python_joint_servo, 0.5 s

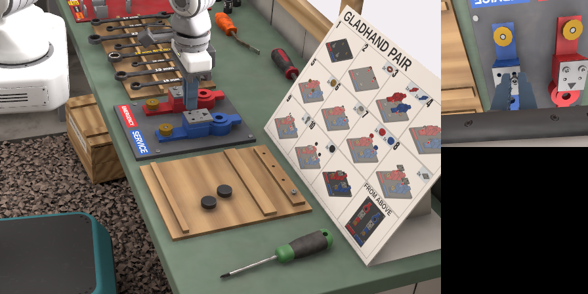R joints 42 24 116 0 40 -51, 406 -312 81, 1 0 -100, -14 99 0, 10. Torso joints 500. Base. Camera 193 -1447 775, 20 80 -57, 98 -20 5
arm.servo_j([0.737, 0.412, 2.024, 0.008, 0.697, -0.883])
arm.gripper.move(0.010)
torso.move(0.500)
base.move(0.000, 0.000, 0.000)

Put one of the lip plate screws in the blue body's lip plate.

arm.servo_j([0.739, 0.421, 2.027, 0.008, 0.685, -0.885])
arm.gripper.move(0.000)
